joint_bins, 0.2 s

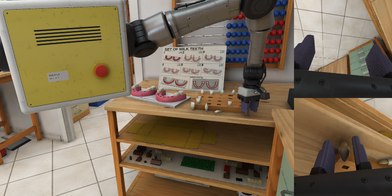R joints 54 126 -117 100 112 -32 -38, -11 -704 815, 1 0 -100, 10 100 0, 34. L joints 108 20 -86 102 109 -96 84, 448 15 1140, 0 0 -100, 0 -100 0, 94. Torso joints 296. Base. Camera -673 17 1196, 89 -32 -32, -36 -93 -6

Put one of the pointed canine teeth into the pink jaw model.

128 128 128 128 127 128 129 29 128 128 128 128 128 128 128 255 128 128 128 128
